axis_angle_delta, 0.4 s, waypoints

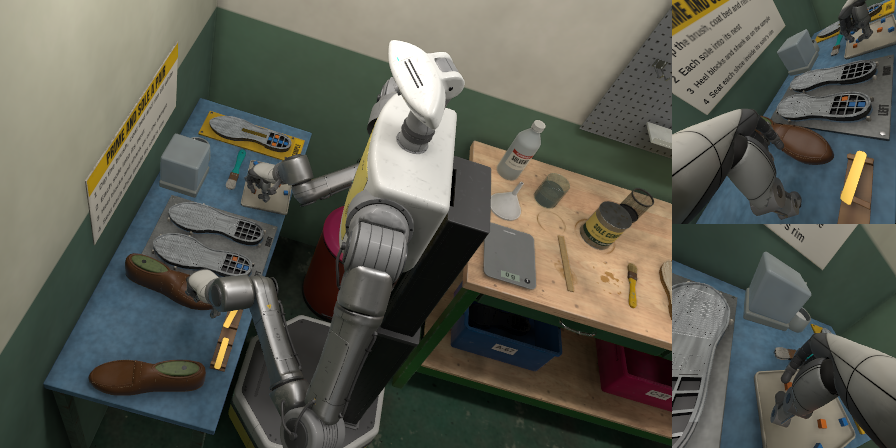R 373 -275 38, 0 0 -100, 85 -53 0, 5, tips 17 36 123, 19 66 124, 7 47 80, -11 43 71. L 393 173 103, -1 0 -100, -77 64 1, 45, tips 12 -9 132, 16 -93 134, 7 -47 80, -11 -43 71. Base. Camera 231 931 1439, -7 -64 -76, -95 -18 24

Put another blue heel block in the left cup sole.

right position: 0.1 -7.3 -1.1; rotation: -0.01 -0.01 -1.00 7.8; gripper: 0.5; thumb: 0.0 0.0 0.0; index: 0.0 0.0 0.0; middle: 0.0 0.0 0.0; ring: 0.0 0.0 0.0
left position: 0.0 0.0 0.0; thumb: 0.0 0.0 0.0; index: 0.0 0.0 0.0; middle: 0.0 0.0 0.0; ring: 0.0 0.0 0.0
base: 0.0 0.0 0.0
